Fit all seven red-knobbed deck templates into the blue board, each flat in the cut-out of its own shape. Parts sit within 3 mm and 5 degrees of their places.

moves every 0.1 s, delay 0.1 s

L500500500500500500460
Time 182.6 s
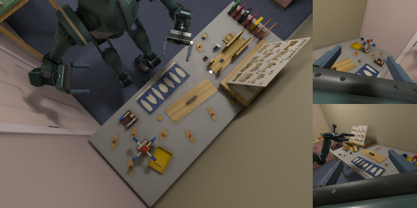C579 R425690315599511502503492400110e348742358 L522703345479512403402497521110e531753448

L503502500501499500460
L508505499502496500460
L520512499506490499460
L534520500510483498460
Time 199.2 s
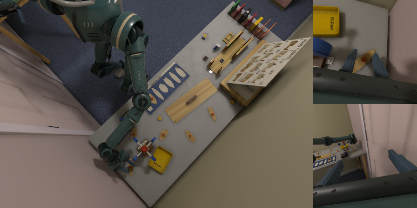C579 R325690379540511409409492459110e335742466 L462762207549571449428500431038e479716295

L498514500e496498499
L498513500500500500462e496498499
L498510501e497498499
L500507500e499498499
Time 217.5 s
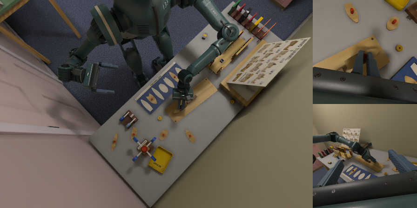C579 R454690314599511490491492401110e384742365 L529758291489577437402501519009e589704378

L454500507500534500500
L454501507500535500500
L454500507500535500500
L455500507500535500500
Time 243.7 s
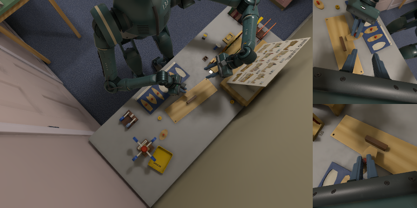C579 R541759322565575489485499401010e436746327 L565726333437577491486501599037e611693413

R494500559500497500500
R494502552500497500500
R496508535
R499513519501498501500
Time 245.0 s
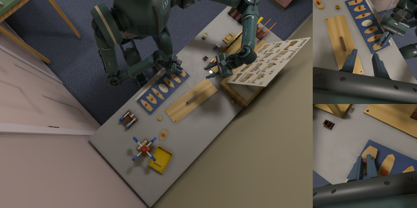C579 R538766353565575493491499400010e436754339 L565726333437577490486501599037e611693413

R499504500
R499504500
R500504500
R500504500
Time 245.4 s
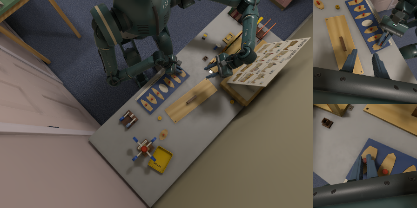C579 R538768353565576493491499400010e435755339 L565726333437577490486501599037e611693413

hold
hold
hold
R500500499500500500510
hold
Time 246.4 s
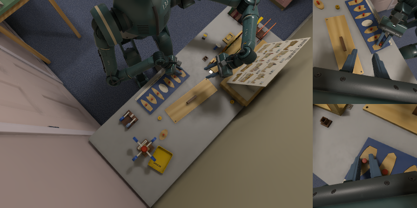C579 R538769353565576493491499400020e434755339 L565726333437577490486501599037e611693413

R499487498500501499500
R497480491500504499500
R495477480500508500500
R491484464500514501500
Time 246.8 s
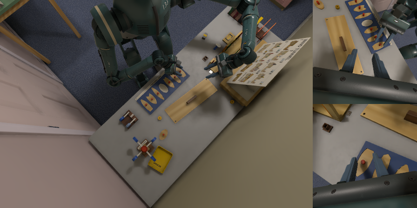C579 R536761348565575489484499401038e436753337 L565726333437577490486501599037e611693413

R486494450500520501500
R483499442500523500500
R483501439500524500500e485491488
R483501438500524500500e487485480
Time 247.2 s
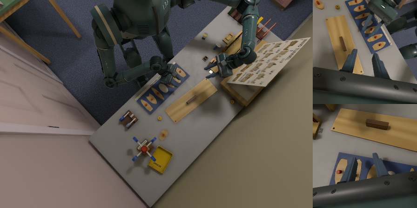C579 R529759324558575469453499412038e431751333 L565726333437577490486501599037e611693413

R482500438500524500500e489483478
R482500439500524500500e493483480
R482499439500524500500e496483481
R482500440500524501500e499483482
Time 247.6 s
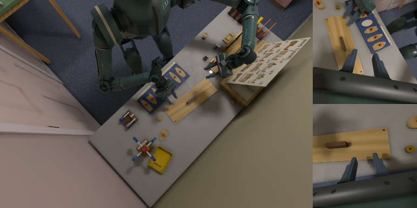C579 R522759300545575452428500431038e428745326 L565726333437577490486501599037e611693413

R482500440500524501500e502484484
R482500440499524500500e505484485
R482500441499523500500e507484485
R482500443500522500500e511484485
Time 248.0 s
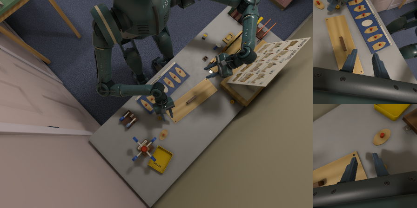C579 R514759273525575439408500462038e428738319 L565726333437577490486501599037e611693413

R484501449500521500500e513485487
R489503464500515501500e511489491
R494505480500508501500e507494495
R498507492500503500500e502498498
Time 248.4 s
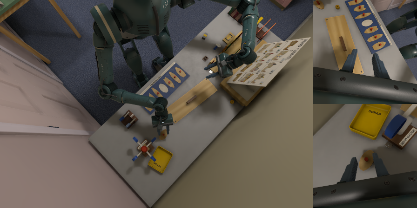C579 R507760253507575434401500489038e434731313 L565726333437577490486501599037e611693413

R500508498e499500500
hold
hold
hold
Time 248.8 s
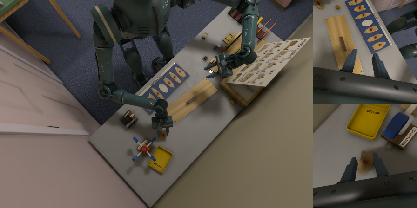C579 R507762252507575434401500489038e433731313 L565726333437577490486501599037e611693413

hold
R501506500
R502511499e502499499
R503514499e502498498
R502513499499500501462e501498499
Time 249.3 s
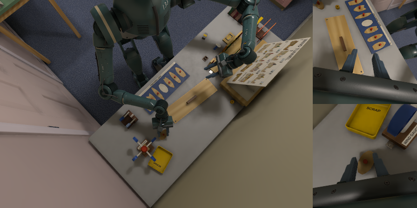C579 R508766252507575434401500489038e434731313 L565726333437577490486501599037e611693413

R501511500e501500500
R500506501500500500500
R500503501
hold
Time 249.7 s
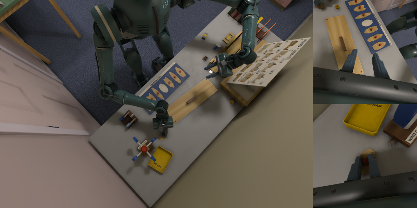C579 R508769252506575434401499489011e434731313 L565726333437577491486501599037e611693413

hold
hold
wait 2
R500495500e499495497
R500488502499499500500e497490494
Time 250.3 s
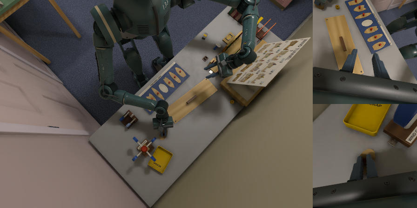C579 R508768252506575434401499489010e434730312 L565726333437577490486501599037e611693413

R500482509499495500500e489484490
R501480520500490500500e481480489
R501487536500481500500e472486496
R502495550500474500500e465494503
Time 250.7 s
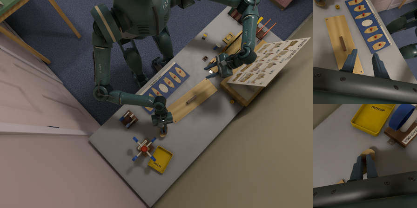C579 R509761258514574434402499478010e429724309 L565726333437577491486501599037e611693413

R502500557501470500500
R503501560501468500500
R503500561500468500500
R502500562500468500500
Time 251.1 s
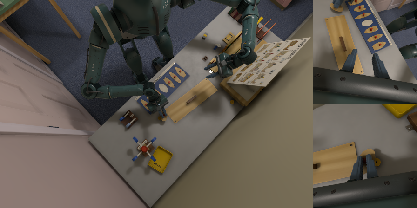C579 R510761284541575448422498437010e414722311 L565726333437577491486501599037e611693413

R502500562501467500500
R501501561501467500500
R501501558500469500500
R501501553500472500500
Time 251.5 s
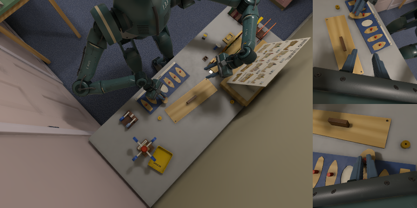C579 R510762314561575476466498406010e403719314 L565726333437577490486501599037e611693413

R501503539500480500500
R500505522500488500500
R500508510
R500508502
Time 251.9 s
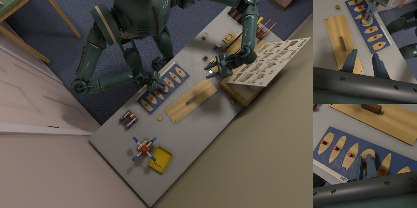C579 R510763326565576489486498401010e402719315 L565726333437577490486501599037e611693413

R500505500
hold
hold
R500502500
R500504500
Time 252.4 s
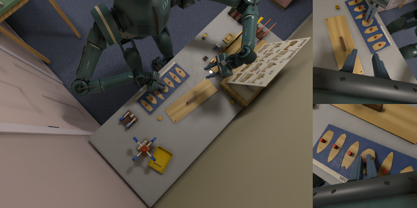C579 R510765326565576489486498401010e402720316 L565726333437577490486501599037e611693413

R500504500
R500504500
R500505500
R500505500
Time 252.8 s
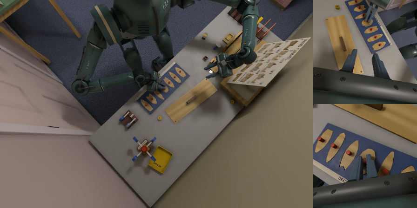C579 R510767326565576489486498401010e402720316 L565726333437577490486501599037e611693413

R500504500
R500503500
R500502499
hold
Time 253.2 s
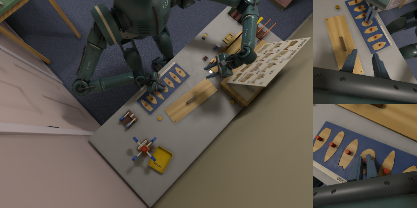C579 R510768326565576490486498401010e402721316 L565726333437577490486501599037e611693413

hold
R500500500
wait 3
R500500500500500500510
hold
hold
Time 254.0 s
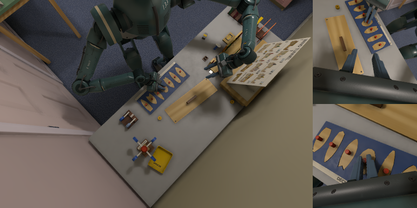C579 R510768326565576489486498401017e402721316 L565726333437577490486501599037e611693413

hold
hold
hold
R500494500500500500520
R500486499
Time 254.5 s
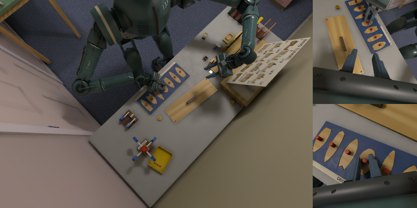C579 R510767326565576489486498401023e402721316 L565726333437577490486501599037e611693413

R501473497
R503461496500500500538
R508456491
R511458487501500499500e511480486
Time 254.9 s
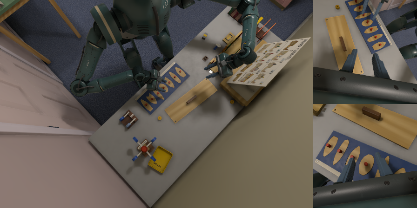C579 R512752324565576489486498401058e404715312 L565726333437577490486501599037e611693413

R509471491e507485490
R504485498500500499500
R501494503
R500498503500500499500
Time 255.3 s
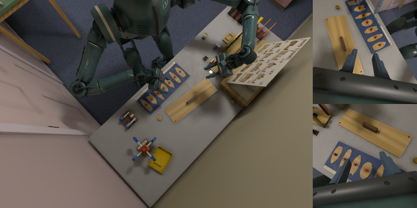C579 R514744322566575490485499401070e406711310 L565726333437577490486501599037e611693413

R500500502
hold
hold
hold
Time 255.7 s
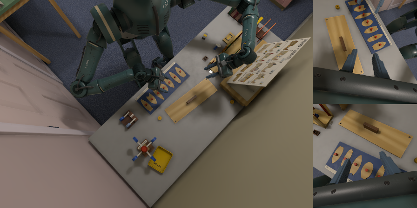C579 R514743322566574490485499401070e406711310 L565726333437577490486501599037e611693413

hold
hold
hold
hold
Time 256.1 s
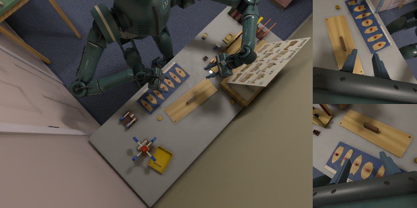C579 R514743322566574490485499401070e406712310 L565726333437577490486501599037e611693413

hold
hold
hold
hold
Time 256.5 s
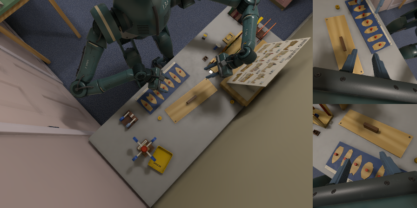C579 R514743322566574490485499401070e406712310 L565726333437577490486501599037e611693413

done
